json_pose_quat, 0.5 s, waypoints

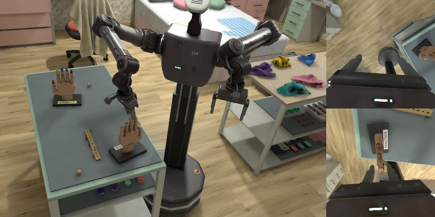R 466 -185 1094, -21 16 -97, -60 -80 0, 36. L 526 245 1267, 0 0 -100, 0 -100 0, 110. Base. Camera 1558 178 1978, -79 -15 -59, -26 96 10
{"right": {"position": [0.466, -0.185, 1.094], "rotation": [0.042, -0.941, 0.312, 0.124], "gripper": 0.036}, "left": {"position": [0.526, 0.245, 1.267], "rotation": [0.000, -1.000, 0.000, 0.001], "gripper": 0.110}, "base": [0.000, 0.000, 0.000]}

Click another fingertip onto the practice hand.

{"right": {"position": [0.467, -0.184, 1.100], "rotation": [0.041, -0.941, 0.312, 0.123]}, "left": {"position": [0.526, 0.245, 1.266], "rotation": [-0.001, -1.000, 0.000, 0.001]}}
